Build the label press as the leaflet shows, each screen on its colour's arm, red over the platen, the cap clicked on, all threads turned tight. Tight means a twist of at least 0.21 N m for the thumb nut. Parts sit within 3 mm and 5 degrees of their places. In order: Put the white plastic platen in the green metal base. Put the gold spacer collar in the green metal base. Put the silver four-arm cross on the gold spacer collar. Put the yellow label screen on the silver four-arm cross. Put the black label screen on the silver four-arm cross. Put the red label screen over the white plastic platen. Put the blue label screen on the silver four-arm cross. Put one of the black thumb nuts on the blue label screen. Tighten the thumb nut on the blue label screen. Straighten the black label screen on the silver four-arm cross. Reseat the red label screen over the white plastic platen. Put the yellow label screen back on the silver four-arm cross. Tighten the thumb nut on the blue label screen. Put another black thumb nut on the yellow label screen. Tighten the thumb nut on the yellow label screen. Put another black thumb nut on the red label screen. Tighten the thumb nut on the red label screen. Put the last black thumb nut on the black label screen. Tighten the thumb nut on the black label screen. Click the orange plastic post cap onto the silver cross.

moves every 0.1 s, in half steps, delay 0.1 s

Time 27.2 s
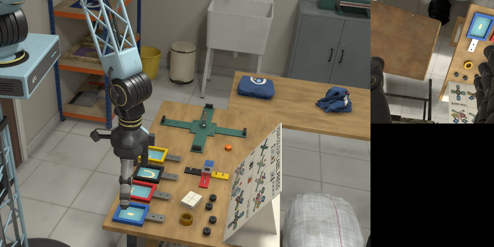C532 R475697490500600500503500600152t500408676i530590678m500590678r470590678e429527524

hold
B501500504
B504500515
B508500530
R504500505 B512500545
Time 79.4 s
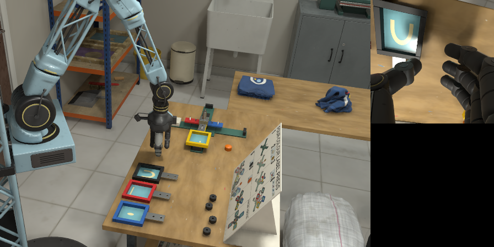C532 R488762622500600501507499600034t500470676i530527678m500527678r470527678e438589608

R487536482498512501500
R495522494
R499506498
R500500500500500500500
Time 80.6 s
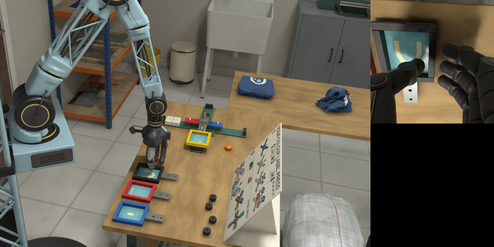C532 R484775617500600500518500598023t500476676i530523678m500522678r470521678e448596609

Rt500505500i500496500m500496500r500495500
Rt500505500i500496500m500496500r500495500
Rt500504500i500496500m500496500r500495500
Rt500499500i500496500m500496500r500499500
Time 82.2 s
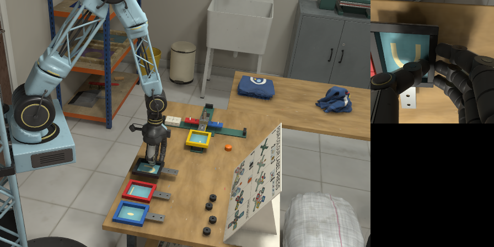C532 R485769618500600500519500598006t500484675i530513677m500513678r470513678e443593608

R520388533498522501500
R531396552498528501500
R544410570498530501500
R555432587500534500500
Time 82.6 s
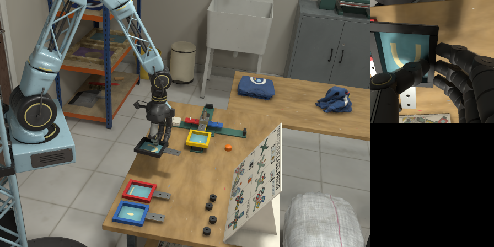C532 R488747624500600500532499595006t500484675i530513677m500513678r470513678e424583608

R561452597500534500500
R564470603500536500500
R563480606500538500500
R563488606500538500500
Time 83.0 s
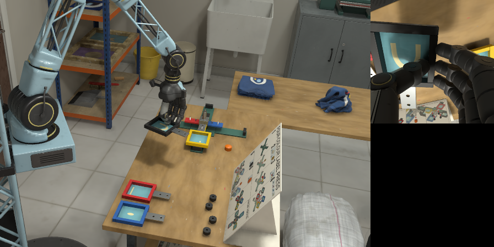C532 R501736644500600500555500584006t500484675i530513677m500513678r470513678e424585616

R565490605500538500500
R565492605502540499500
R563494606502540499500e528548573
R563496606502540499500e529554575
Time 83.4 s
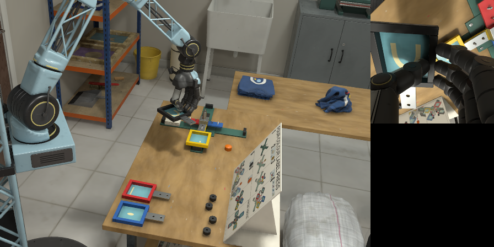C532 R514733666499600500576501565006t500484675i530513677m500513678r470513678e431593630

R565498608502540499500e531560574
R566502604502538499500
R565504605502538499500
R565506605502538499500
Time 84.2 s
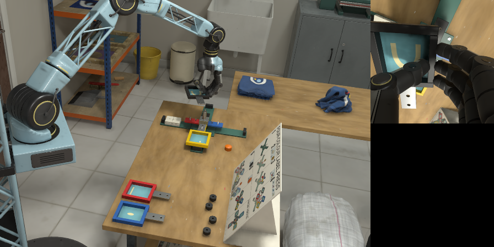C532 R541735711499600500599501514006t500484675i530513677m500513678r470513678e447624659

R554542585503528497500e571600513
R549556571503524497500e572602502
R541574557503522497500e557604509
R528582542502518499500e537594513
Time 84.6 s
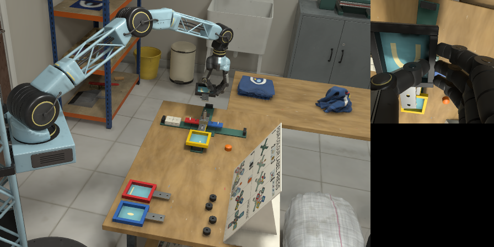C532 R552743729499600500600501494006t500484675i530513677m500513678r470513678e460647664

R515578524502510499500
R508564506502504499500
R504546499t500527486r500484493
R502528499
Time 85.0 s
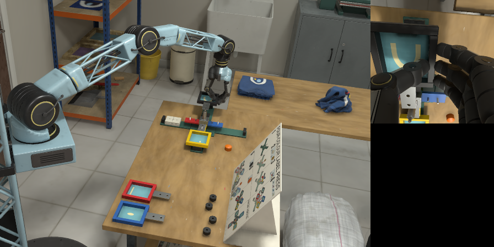C532 R556759735500600500599500485006t500484675i530513677m500513678r470513678e466663667

R500512500
hold
hold
hold
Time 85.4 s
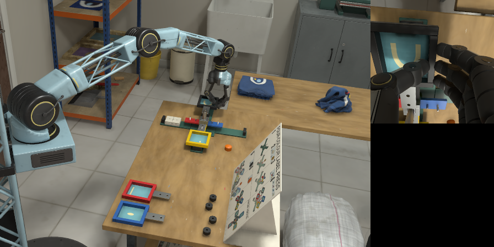C532 R556763735500600500599500485006t500484675i530513677m500513678r470513678e467665667

hold
R503500497502502499500
R506504495502504499500
R505508496
R503512497
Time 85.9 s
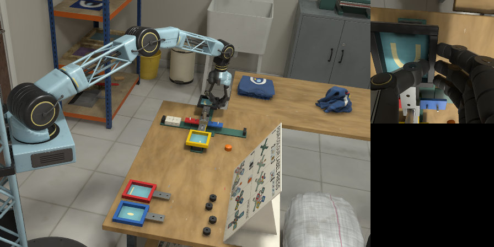C532 R557763735501600501599499483006t500484675i530513677m500513678r470513678e467664667

R500512500
R500510500
R500510500
R500510500
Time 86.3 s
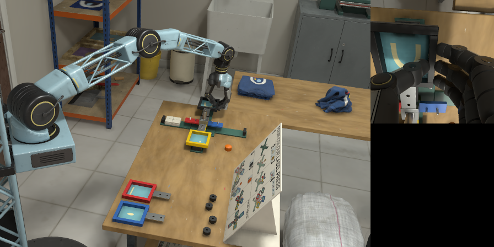C532 R557766735501600501599499483006t500484675i530513677m500513678r470513678e467666667

R497512500
R497516500
R497516500
R500514500
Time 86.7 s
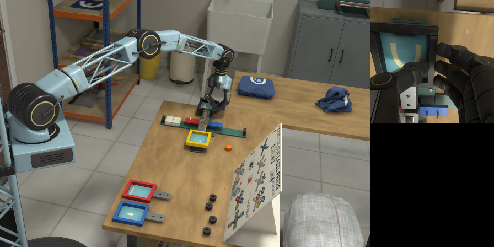C532 R557768735501600501599499483006t500484675i530513677m500513678r470513677e467667667

hold
R500502500
hold
hold
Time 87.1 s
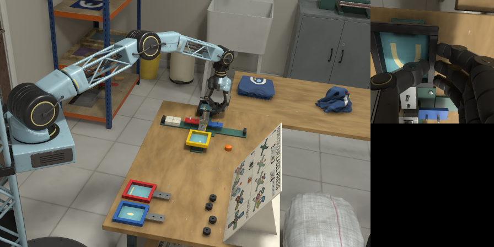C532 R557770735501600501599499483006t500484675i530513677m500513678r470513677e467668668

R500500500t500514494i500492497m500491497r500492497
Rt500499500i500499500m500499500r500499500
Ri500501500m500501500r500501500
hold
R500500500t500500499i500501500m500501500r500501500
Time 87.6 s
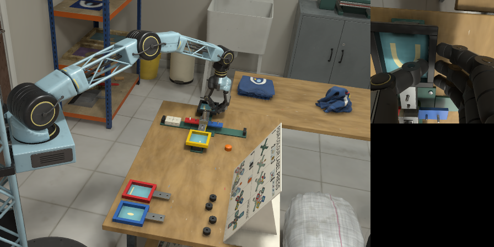C532 R557770735501600501599499483009t500482675i530515678m500514678r470514678e467668668

R500494500t500499500i500501500m500501500r500501500
R500478500t500495500i500505500m500505500r500505500
R499458498500498500500t500490501i500509500m500510500r500511500
R496430493t500489501i500511500m500511500r500512500
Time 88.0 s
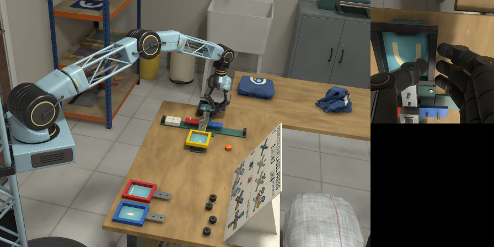C532 R557767735501600501599499483015t500479675i530518678m500517678r470517678e467667667

R490412482500498500500t500493500
R481410461500492500500t500497500r500504500e458406494
R469422442500484500500t500499500e445394494
R462440427498480501500m500501500
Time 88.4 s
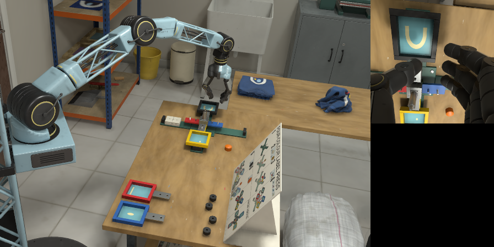C532 R554751729501600502599499488032t500471676i530527678m500527678r470527678e463653666

R456458414498478501500
R451474402498476501500
R444486396498472501500
R440494388498468501500
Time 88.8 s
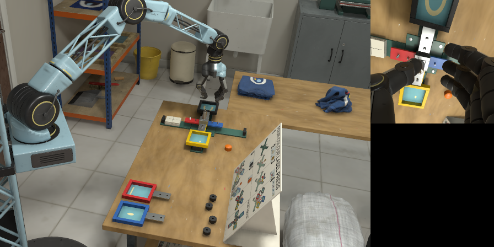C532 R544743711501600502600499505033t500471676i530527678m500527678r470527678e453630659

R438500383498466501500
R438502383498464501500
R439504384497462503500
R440506386497462503500
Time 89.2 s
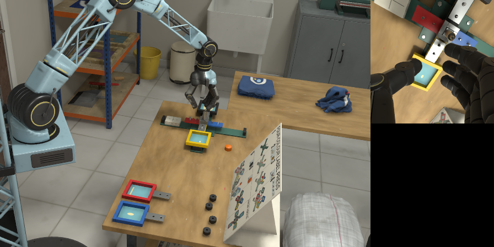C532 R531743687501600502595498530033t500471676i530527678m500527678r470527678e445611645

R440508386498462501500
R440508386498462501500e473450437
R439510384498460501500
R440512386498460501500
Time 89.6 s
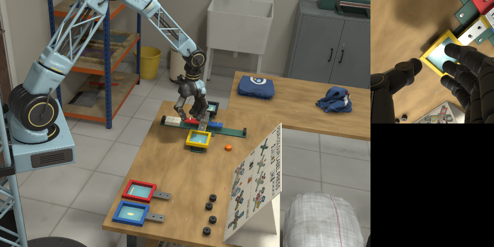C532 R518745663501600502583499555033t500471676i530527678m500527678r470527678e440599630

R440512386498462501500
R439512384497462503500
R439514387497462503500
R440516386498464501500
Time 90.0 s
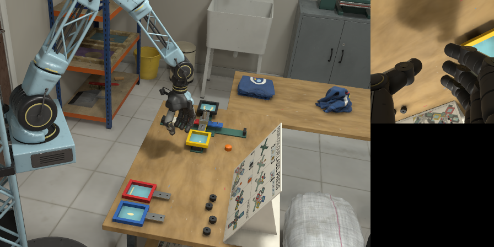C532 R505747639500600501564499577033t500471676i530527678m500527678r470527678e436590615

R440518386498466501500
R439520384498466501500
R439522387498468501500
R440528388498470501500
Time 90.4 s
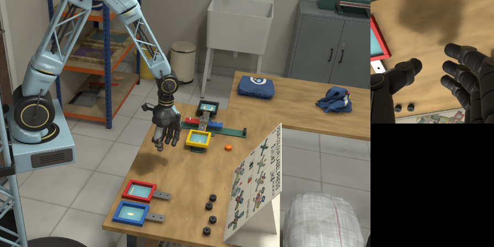C532 R493751615500600501542499591033t500471676i530527678m500527678r470527678e432585602

R444536396498474501500
R450542406500478500500
R461548426500484500500
R470550446497488500500
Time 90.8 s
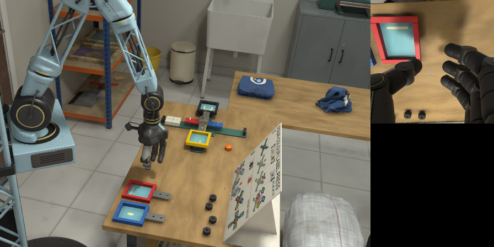C532 R481759594500600501525499597033t500471676i530527678m500527678r470527678e433585590

R484548472
R492538488
R498520494
hold
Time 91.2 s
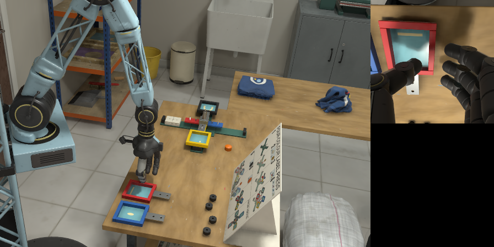C532 R478768588500600500521500598033t500471676i530527678m500527678r470527678e442589587

hold
hold
R501514502t500501500i500499500m500498500r500498500
R500526503t500504500i500496500m500495500r500495500
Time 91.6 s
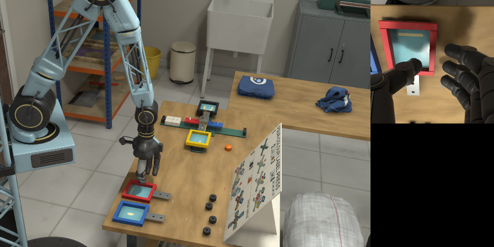C532 R478769588500600500522500598033t500471676i530527678m500527678r470527678e442589587

R501534502501498502500m500495500
R500534500t500504500i500496500m500495500r500495500
R499528498t500504500i500496500m500495500r500495500
R500520500t500504500i500496500m500495500r500495500
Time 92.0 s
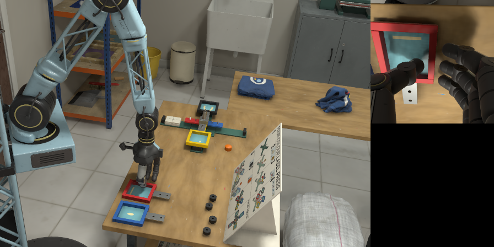C532 R478776588499600500521500598024t500475676i530523678m500522678r470522678e450594587

Rt500504500i500496500m500495500r500495500
Rt500504500i500496500m500495500r500495500
Rt500504500i500496500m500495500r500495500
Rt500504500i500496500m500495500r500495500
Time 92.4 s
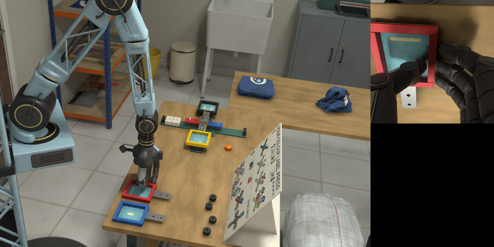C532 R478777588500600500521500598013t500479675i530518678m500516678r470516678e452596587

Rt500504500i500496500m500495500r500495500
R500500500t500499500i500496500m500499500r500499500
Ri500496500
Ri500495500
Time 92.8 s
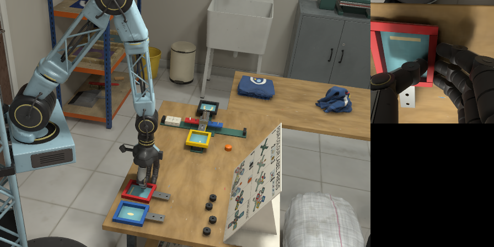C532 R478777588500600500521500598010t500480676i530514678m500513679r470513679e452595587

Rt500507497i500498499m500495498r500496498
Rt500520492i500493497m500489496r500489496
R500498500t500530486i500488494m500484493r500484493
R500480503t500531484i500486493m500483492r500483493
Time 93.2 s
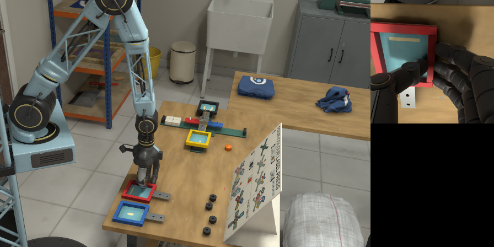C532 R478777588500600500521500598007t500482675i530512678m500512678r470511678e452596587

R502458509
R506440532t500529485
R513436559
R521444590
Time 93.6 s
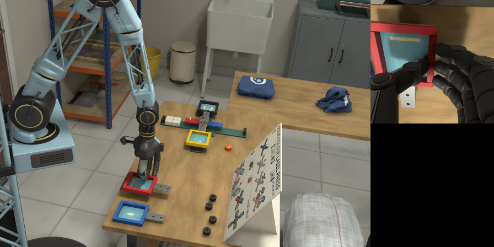C532 R479768593500600501521499598006t500483675i530512677m500512678r470511678e444590588

R525458613
R526470624500498500500
R528478626
R528482626
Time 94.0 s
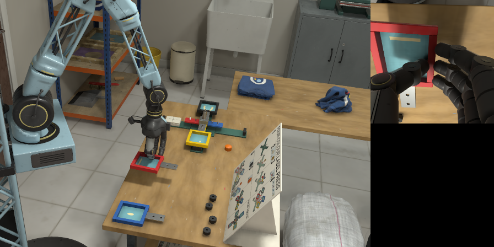C532 R484760616500600500520500598006t500483675i530512677m500512678r470511678e436587600

R528486626
R528486626503498500500
R528488626
R528488626
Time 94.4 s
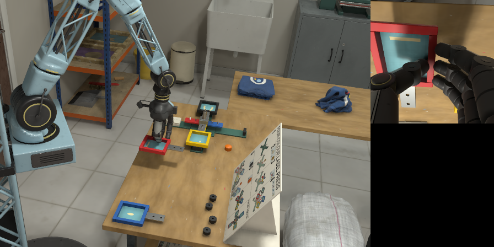C532 R490757642500600500519500598006t500483675i530512677m500512678r470511678e435589612

R526488627e505524564
R528490626502498499500
R528490626
R529492625
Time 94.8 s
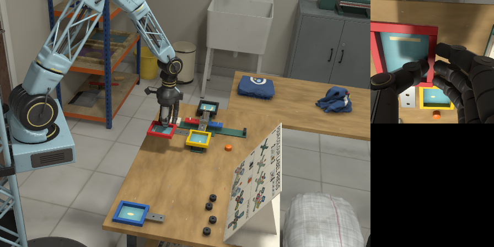C532 R496754669500600501519499598006t500483675i530512677m500512678r470511678e437594625

R528492626
R526494627
R528496626503498500500
R525504620
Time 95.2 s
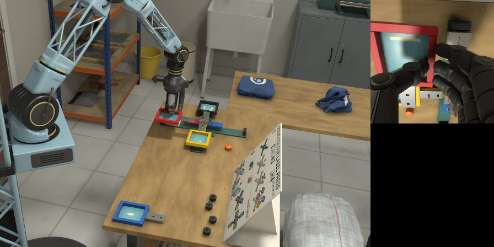C532 R502753696499600501518499598006t500483675i530512677m500512678r470511678e440602638

R523512608
R517524588
R514534564
R508540535
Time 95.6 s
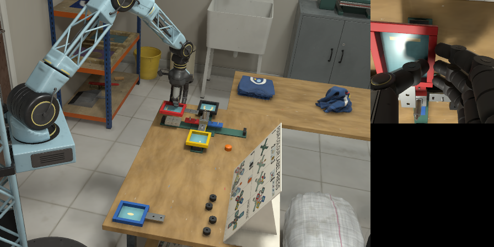C532 R506757717499600501518499598006t500483675i530512677m500512678r470511678e444613650

R505536512
R500522500
hold
hold
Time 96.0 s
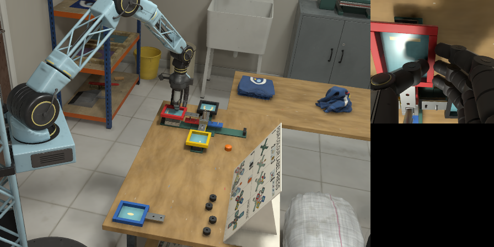C532 R507763720499600502518498598006t500483675i530512677m500512678r470511678e447619654

hold
R499504498496498498500
R499510498493498498500
R497512500494498500500
